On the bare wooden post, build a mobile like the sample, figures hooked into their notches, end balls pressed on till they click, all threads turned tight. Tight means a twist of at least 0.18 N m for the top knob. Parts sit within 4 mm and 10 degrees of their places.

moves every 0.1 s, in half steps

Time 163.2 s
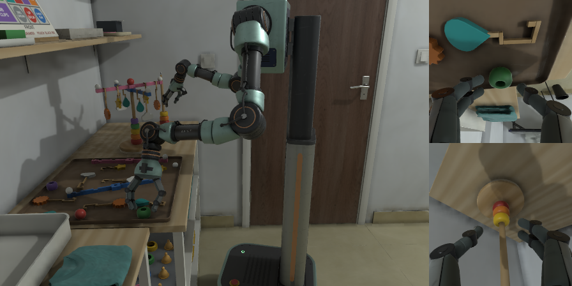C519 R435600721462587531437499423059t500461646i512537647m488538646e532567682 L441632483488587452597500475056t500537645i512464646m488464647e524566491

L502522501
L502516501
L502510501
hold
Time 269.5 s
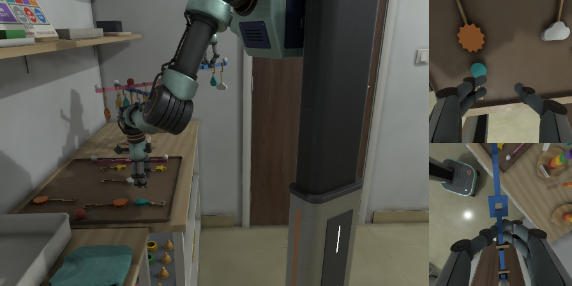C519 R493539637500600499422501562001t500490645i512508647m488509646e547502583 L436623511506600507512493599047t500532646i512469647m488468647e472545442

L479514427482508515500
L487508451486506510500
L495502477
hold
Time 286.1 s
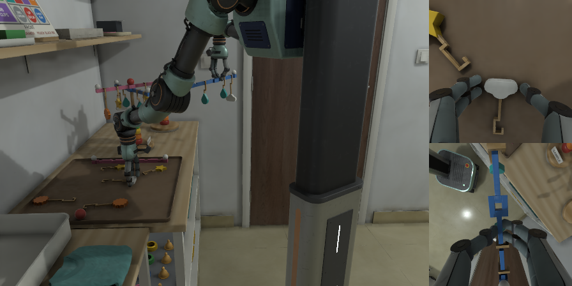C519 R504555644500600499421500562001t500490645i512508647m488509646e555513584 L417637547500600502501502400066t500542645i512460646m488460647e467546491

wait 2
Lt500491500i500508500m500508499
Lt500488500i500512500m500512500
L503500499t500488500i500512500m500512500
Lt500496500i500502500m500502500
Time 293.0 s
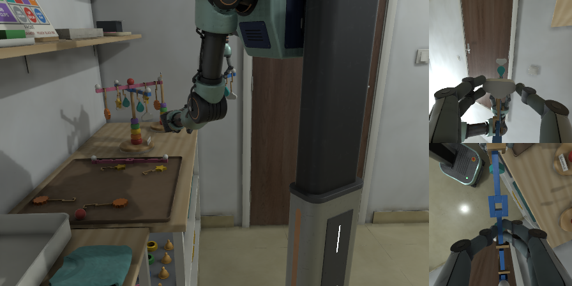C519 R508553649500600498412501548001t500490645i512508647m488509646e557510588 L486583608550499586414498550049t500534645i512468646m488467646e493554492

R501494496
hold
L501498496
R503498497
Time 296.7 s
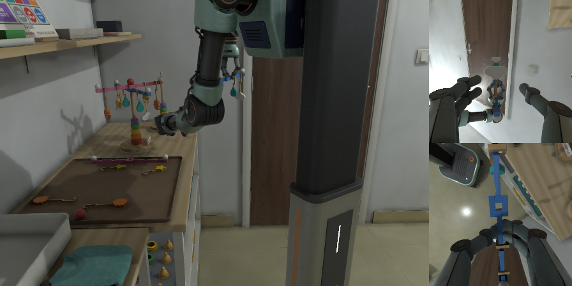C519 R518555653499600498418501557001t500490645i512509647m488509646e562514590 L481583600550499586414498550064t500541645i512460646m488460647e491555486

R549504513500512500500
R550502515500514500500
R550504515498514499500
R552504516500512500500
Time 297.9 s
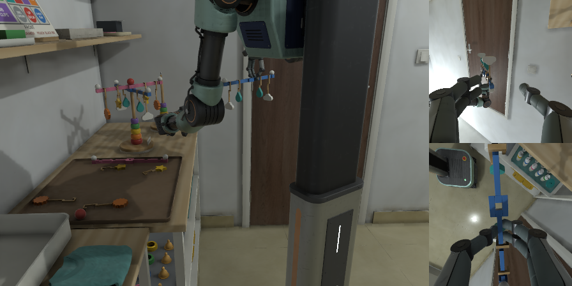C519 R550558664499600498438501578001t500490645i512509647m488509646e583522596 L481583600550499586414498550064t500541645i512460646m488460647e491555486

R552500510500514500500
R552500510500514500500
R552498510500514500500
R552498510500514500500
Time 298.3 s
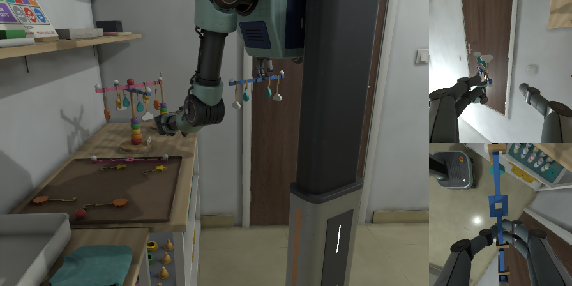C519 R561559667499600498447501585001t500490645i512509647m488509646e590523597 L481583600550499586414498550064t500541645i512460646m488460647e491555486

R552498508500512500500
R550498507500512500500
R550496507500514500500
R553496506500514500500
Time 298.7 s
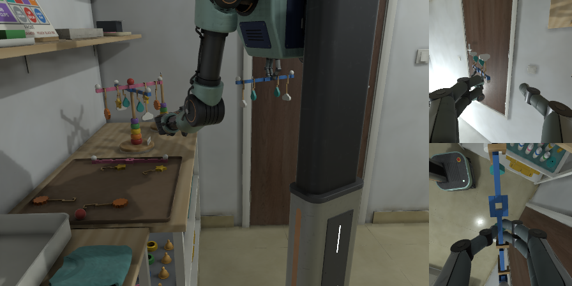C519 R572559669498600498455501589001t500490645i512509647m488509646e598523598 L482583600550499586414498550064t500541645i512460646m488460647e491555486

R553496506500514500500
R553496506500514500500
R552496503500514500500
R552496503500514500500
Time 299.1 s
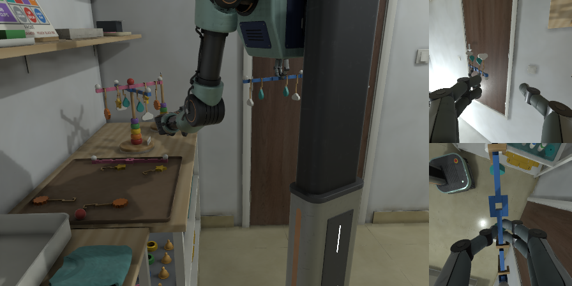C519 R583559671498600498465501594001t500490645i512509647m488509646e606522599 L482583600550499586414498550064t500541645i512460646m488460647e491555486

R552494503500514500500
R552492501500514500500
R552492501500512500500
R552492501500514500500
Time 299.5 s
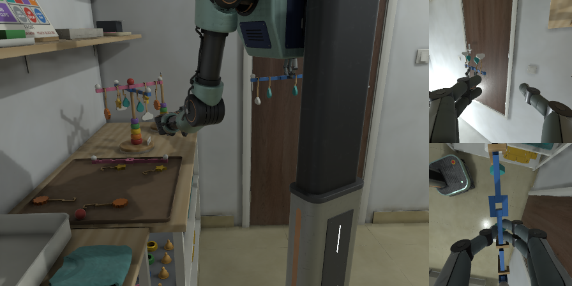C519 R595558673498600498474502597001t500490645i512509647m488509646e614521599 L482583600550499586414498550064t500541645i512460646m488460647e491555486

R551494499500514500500
R551494499502514501500
R551492499502512501500
R551490499500512500500
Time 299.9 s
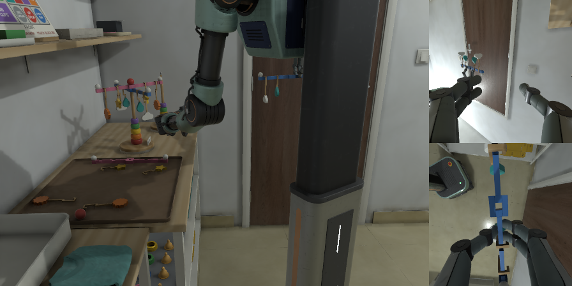C519 R606557673498600499484501599001t500490645i512509647m488509646e622520598 L482583600550499586414498550064t500541645i512460646m488460647e491555486

R552492497500514500500
R552492497500514500500
R550490496500512500500
R552490497500512500500
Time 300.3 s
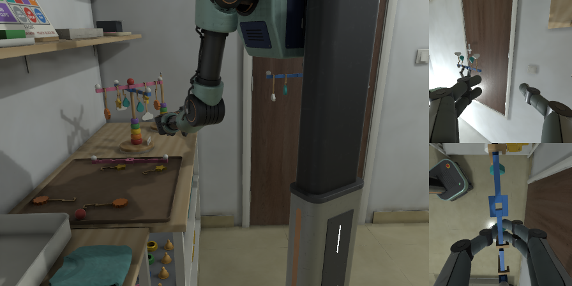C519 R617556674498600499494501600001t500490645i512509647m488509646e630517598 L482583600550499586414498550064t500541645i512460646m488460647e491555486

R552492497500514500500
R551490494500514500500
R549490494500512500500
R546490495500512500500
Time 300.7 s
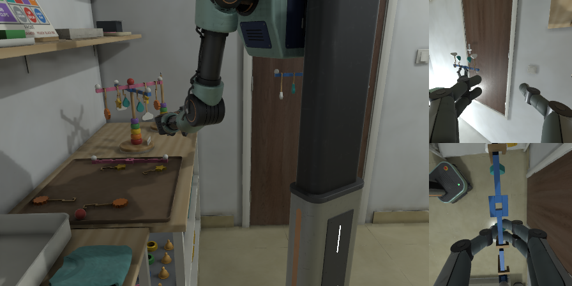C519 R628555673497600498504502600001t500490645i512509647m488509646e636514597 L482583600550499586414498550064t500541645i512460646m488460647e491555486

R546490495500512500500
R538490494500510500500
R534492495501508498500
R525492494503506499500
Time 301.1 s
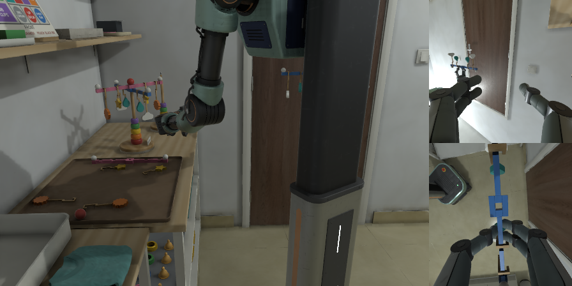C519 R637554673498600499511501599001t500490645i512509647m488509646e641511596 L482583600550499586414498550064t500541645i512460646m488460647e491555486

R519492494502504501500
R512494496500504500500
R508496496
R501496496
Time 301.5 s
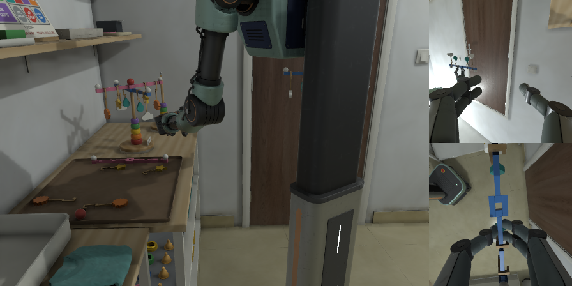C519 R639553673498600499513501599001t500490645i512509647m488509646e642510595 L482583600550499586414498550064t500541645i512460646m488460647e491555486

hold
hold
hold
hold
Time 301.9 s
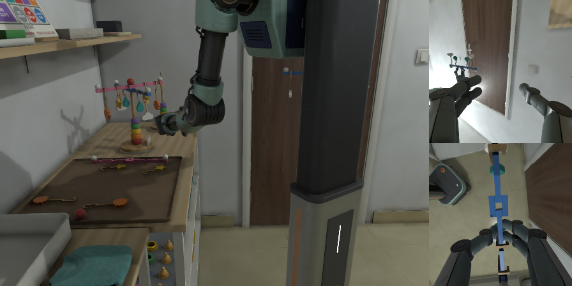C519 R639553673498600499513501599001t500490645i512509647m488509646e642510595 L482583600550499586414498550064t500541645i512460646m488460647e491555486

R498494495 L498498495
R496494494
Ri500479489
hold
hold
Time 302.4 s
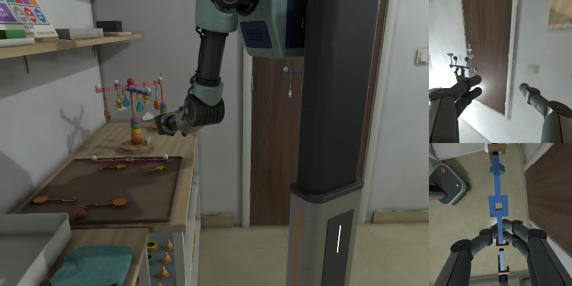C519 R639553673498600499513501599001t500490645i512509647m488509646e643511595 L481583600550499586414498550064t500541645i512460646m488460647e491555486

hold
B500500501
B501499502
B501499503
B501499504
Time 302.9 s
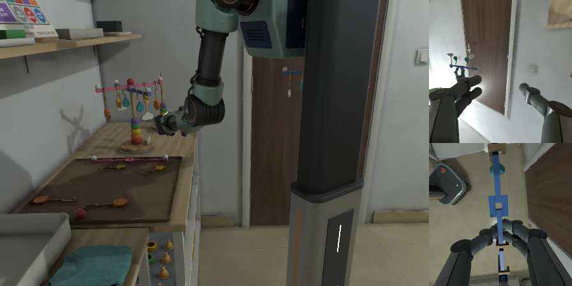C519 R638553674498600499512501599001t500490645i512509647m488509646e642510596 L481583600550499587413498550064t500541645i512460646m488460647e491555486

B502498505
B503498506
B503497507
B503497507
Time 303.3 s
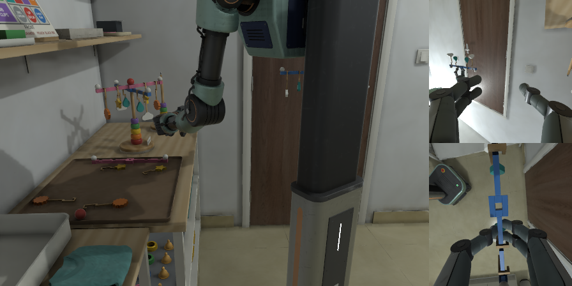C519 R634553677498600499510501599001t500490645i512509647m488509646e640511599 L479583600548499588412498548064t500541645i512460646m488460647e491555486

B504497509
B504497510
B504496511
B505496511
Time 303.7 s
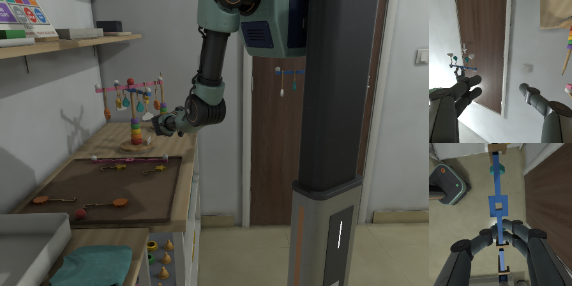C519 R629553681498600499507501600001t500490645i512509647m488509646e638511603 L476583600546499589411498546064t500541645i512460646m488460647e492555486

B505496513
B506495514
B506494514
B506494515
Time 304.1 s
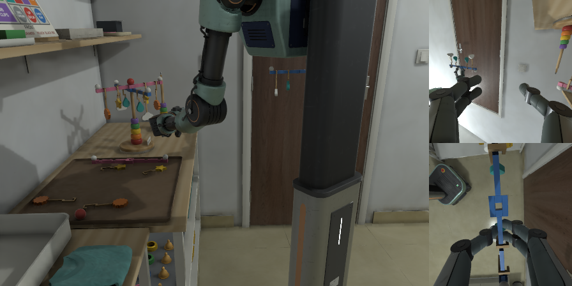C519 R621553687498600499503501600001t500490645i512509647m488509646e633510609 L472583599542499591409498542064t500541645i512460646m488460647e492555486

B506495516
R499496496 B507495517
B507494517
B507493518
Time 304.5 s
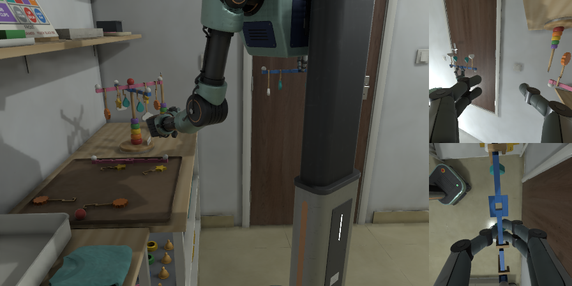C519 R612553693498600499498501600001t500490645i512509647m488509646e628511616 L467583598537499593407498537064t500541645i512460646m488460647e493555486

B508493519
B508493520
B509493520
B509493521
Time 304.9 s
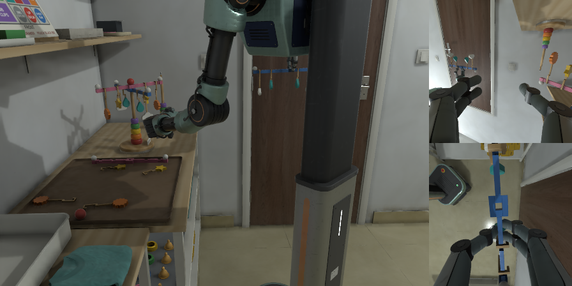C519 R600553701498600498492501600001t500490645i512509647m488509646e621511624 L461583597532499595405498532064t500541645i512460646m488460647e494555487

B509493522
B509492523
B509492523
B509492523
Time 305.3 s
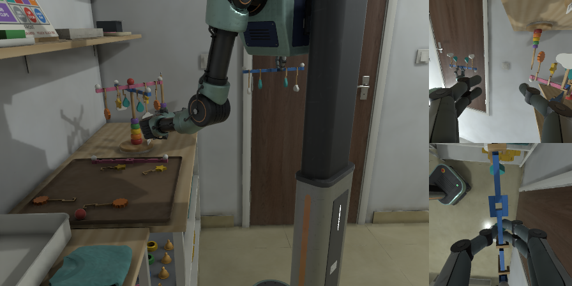C519 R586553708498600498485501599001t500490645i512509647m488509646e612511633 L455583595525499597403498525064t500541645i512460646m488460647e495555487

B510492523
B510491524
B510491524
B510491525
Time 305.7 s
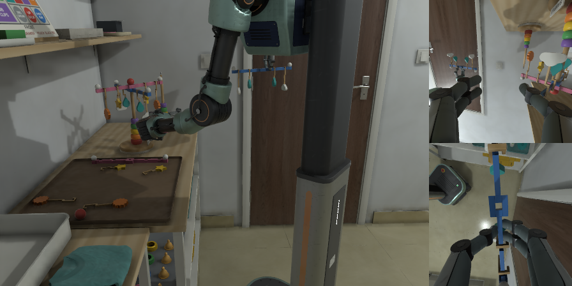C519 R571553714499600498478501598001t500490645i512509647m488509646e603511641 L448583592518499598402498518064t500541645i512460646m488460647e496555488

B511492525
B510492525
B510491525
B510491526
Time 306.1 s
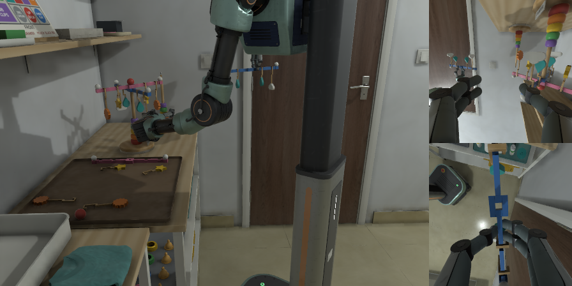C519 R555553720499600498471501596001t500490645i512509647m488509646e592511650 L441583589511499599401498511064t500541645i512460646m488460647e497555489

B511491526
B511491525
B511491525
B510491526
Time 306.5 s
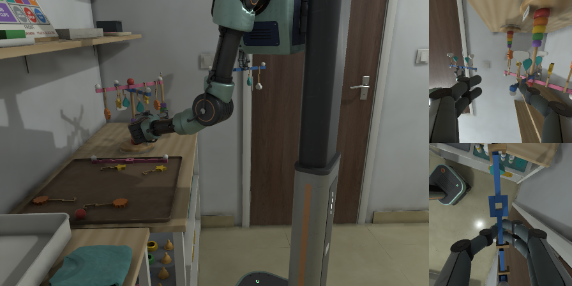C519 R538553725499600498464501593001t500490645i512509647m488509646e580510657 L435583586503499600400498503064t500541645i512460646m488460647e498555490

B510491525
B511491526
B511492525
B510491526
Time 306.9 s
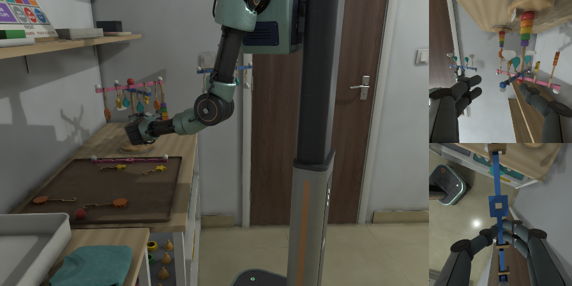C519 R521553728499600498457501590001t500490645i512509647m488509646e568510664 L429583581495499600400498495064t500541645i512460646m488460647e499555490

B510491525
B510491525
B510492524
B510492524
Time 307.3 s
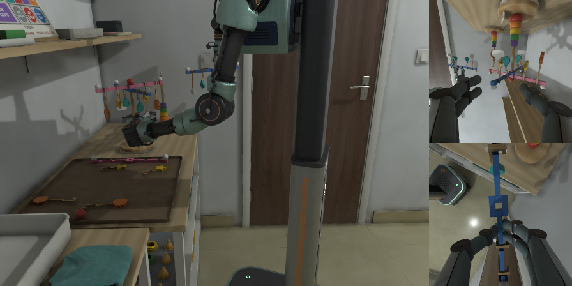C519 R504553730499600498450501587001t500490645i512509647m488509646e556511669 L423583577488499599401498488064t500541645i512460646m488460647e500555491

B510492523
B509492522
B509492522
B509492523
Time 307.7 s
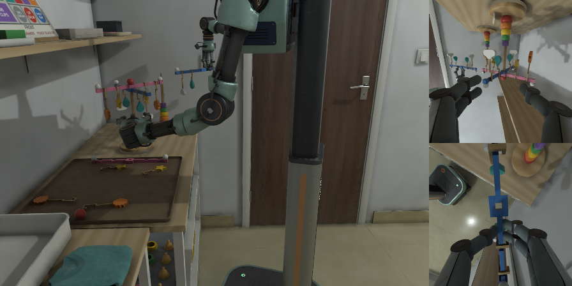C519 R490553730499600498445501584001t500490645i512509647m488509646e544511674 L418583573482499598402498482064t500541645i512460646m488460647e500555492

B509492522
B509493521
B509493520
B508493520
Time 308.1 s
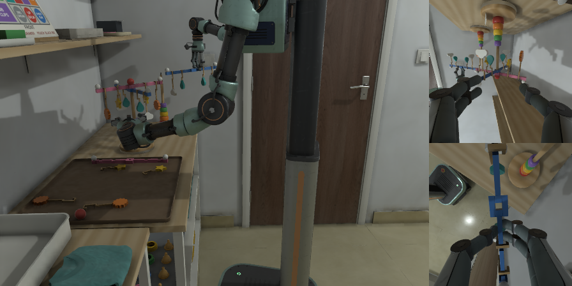C519 R474553730499600498439501580001t500490645i512509647m488509646e533511677 L414583568475499597403498475064t500541645i512460646m488460647e501555493

B507493519
B507494518
B507494517
B507494516
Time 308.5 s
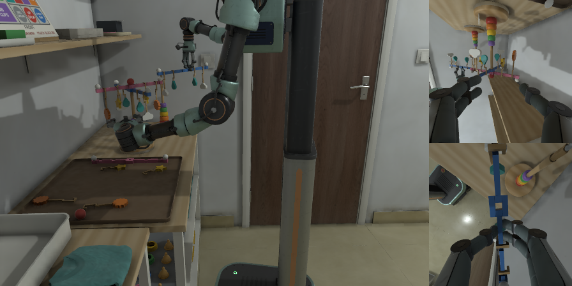C519 R462553729499600498435501576001t500490645i512509647m488509646e523511679 L410583564470499595405498470064t500541645i512460646m488460647e501555494

B507494516
B506495515
B506495514
B506495514
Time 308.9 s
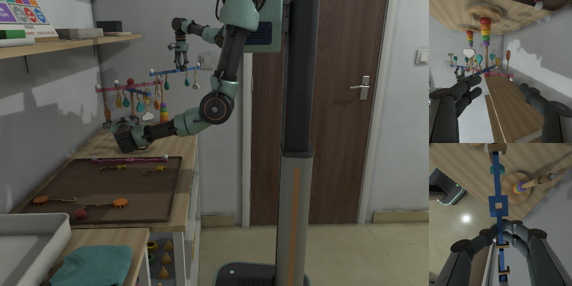C519 R452553728500600498432501573001t500490645i512509647m488509646e515511681 L407583560466499594406498466064t500541645i512460646m488460647e502555494

B505496513
B504496512
B504496510
B504496510
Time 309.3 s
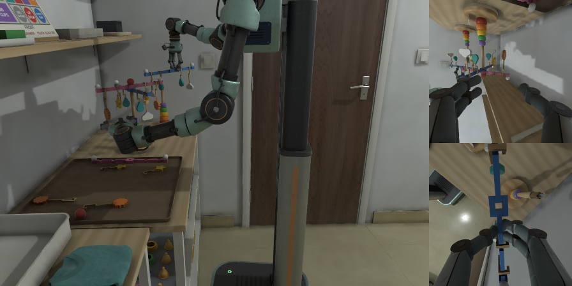C519 R444553726500600498429501571001t500490645i512509647m488509646e509511682 L406583557463499593407498463064t500541645i512460646m488460647e502555495

B504497508
B503498508
B503498507
B502498506
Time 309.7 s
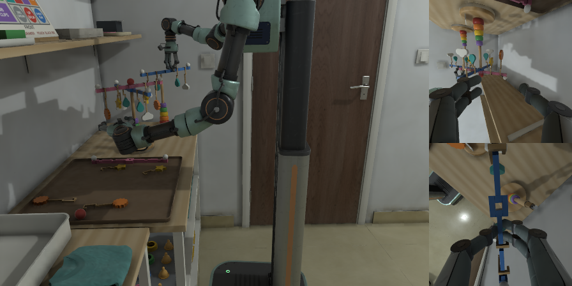C519 R439553725500600498428501569001t500490645i512509647m488509646e504511682 L404583555460499592408498460064t500541645i512460646m488460647e502555495

B502498504
B501499503
B501499503
hold
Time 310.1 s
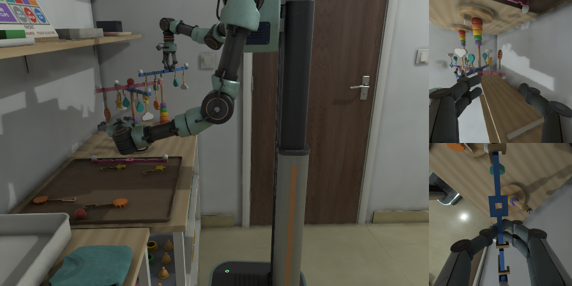C519 R437553725500600498427501568001t500490645i512509647m488509646e502511682 L404583555460499591409498460064t500541645i512460646m488460647e502555495

hold
hold
hold
hold
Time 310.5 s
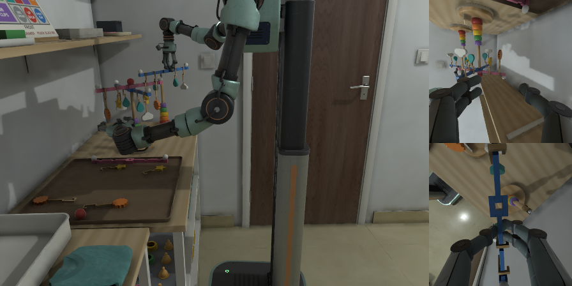C519 R437553725500600498427501568001t500490645i512509647m488509646e502511682 L404583555460499591409498460064t500541645i512460646m488460647e502555496

R503496497500504500500
R503496497500506500500
R505496498500510500500
R504494499499516502500
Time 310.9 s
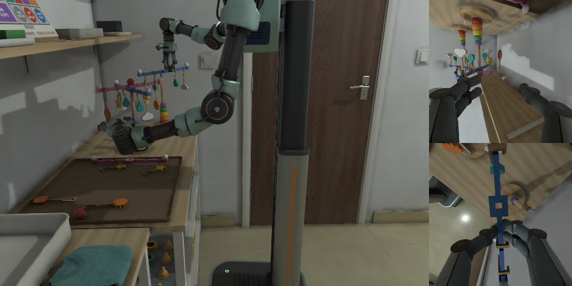C519 R437553725500600498431502573001t500490645i512509647m488509646e502510682 L404583555460499591409498460064t500541645i512460646m488460647e502555496

R504492499499522502500
R504492499499528502500
R505494498501536503500
R505494498501542503500
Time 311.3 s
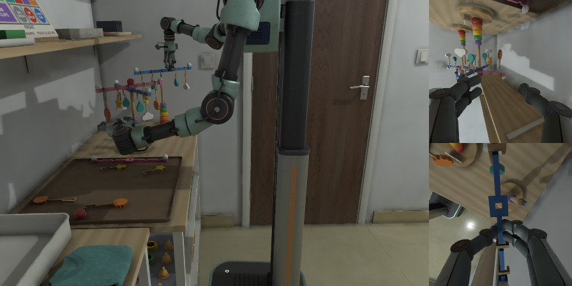C519 R437552725498600498450500586001t500490645i512509647m488509646e504510683 L404583555460499591409498460064t500541645i512460646m488460647e502555496

R505492498499546502500
R503490499499548502500
R501492496500548500500
R498494493500550500500
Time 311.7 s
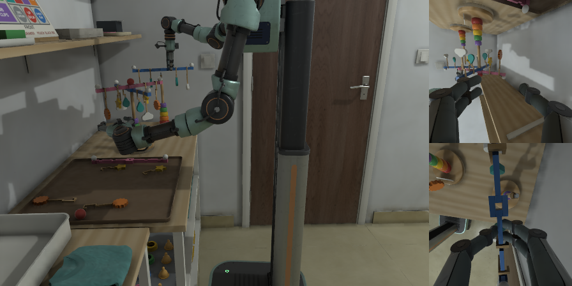C519 R437551725497600499483501599001t500490645i512509647m488509646e505510684 L404583555460499591409498460064t500541645i512460646m488460647e502555495

R497496490499552502500
R495496490499552502500
R495496490500550500500
R493496489500548500500
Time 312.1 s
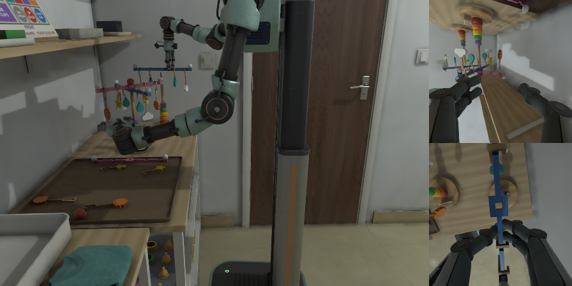C519 R435551724496600500520501598001t500490645i512509647m488509646e504511683 L404583555460499591409498460064t500541645i512460646m488460647e502555495

R491496488502550501500
R489496488502550501500
R489496488500548500500
R489498490500548500500
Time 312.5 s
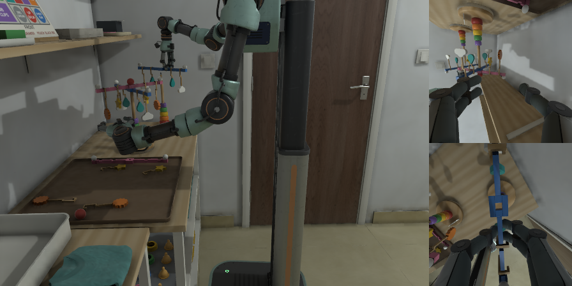C519 R433551722497600501554501584001t500490645i512509647m488509646e502512682 L404583555460499591409498460064t500541645i512460646m488460647e502555496

R489498490500548500500
R489498490499546502500
R488496492501546503500
R486498491502546501500
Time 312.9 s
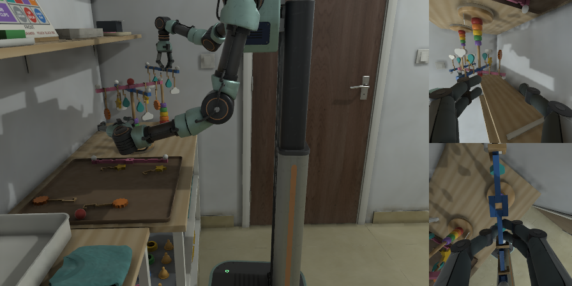C519 R430552721497600503579501561001t500490645i512509647m488509646e499512680 L404583555460499591409498460064t500541645i512460646m488460647e502555496

R486498491500544500500
R486498493500542500500
R485498495502540501500
R487498495502538501500
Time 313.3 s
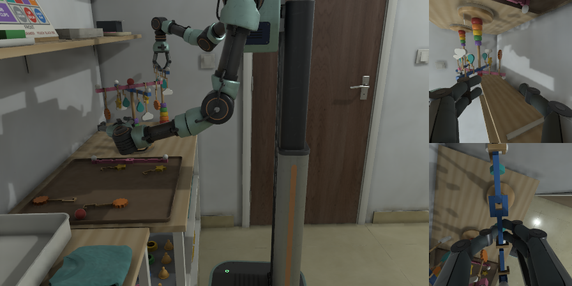C519 R426552720498600504594501533001t500490645i512509647m488509646e494512677 L404583555459499591409498459064t500541645i512460646m488460647e502555496

R489498496500530500500
R491500495500526500500
R495498496502520501500
R497498497502514501500
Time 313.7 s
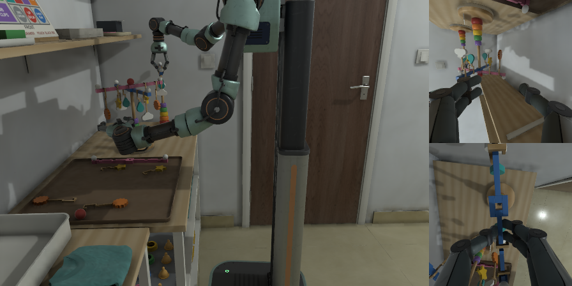C519 R424553720499600504599501516001t500490645i512509647m488509646e490512675 L404583555460499591409498460064t500541645i512460646m488460647e502555496

R499498497500510500500
R499498497500506500500
hold
hold
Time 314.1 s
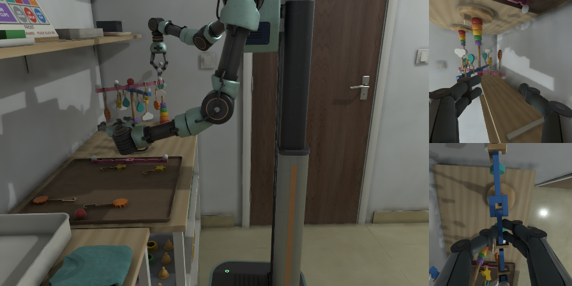C519 R423553720499600504599501512001t500490645i512509647m488509646e489511675 L404583555460499591409498460064t500541645i512460646m488460647e502555496

hold
R503496497501502498500
R503496497501502496500
R503498497502502494500
